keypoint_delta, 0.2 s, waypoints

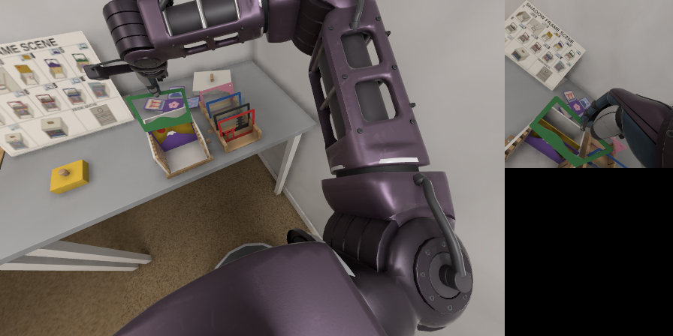R -243 259 383, -16 98 12, -45 -18 87, 0, tips 13 36 104, 19 45 105, 5 44 105, -9 35 47, -18 35 43. Base. Camera 500, 0 85 52, 100 0 0

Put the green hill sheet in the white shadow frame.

R499506500498500501498499501t506537474i496479488m498478485r500500500l500500500 B500500500
